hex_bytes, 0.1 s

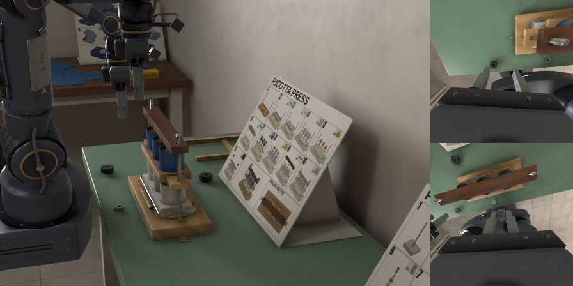R -163 352 1362, 0 100 0, 11 1 -99, 21. L -236 464 1614, 0 100 0, 10 0 -100, 52. Base. Camera 645, 0 32 95, 100 0 0

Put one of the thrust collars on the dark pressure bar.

89383C7C8800800800E31800800800800800800868800800800
